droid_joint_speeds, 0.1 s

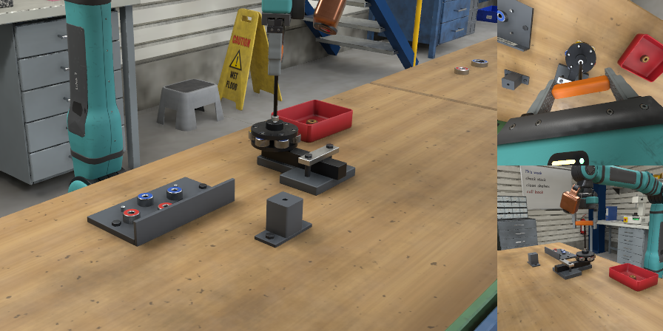R joints -1 -5 92 0 92 -37, 604 12 197, -1 0 -100, -61 79 1, 83. Camera 1378 -882 483, -63 68 -38, 73 69 1

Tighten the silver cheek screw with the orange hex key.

[-0.02, -0.01, 0.01, -0.02, 0.01, 2.06, 0.33]
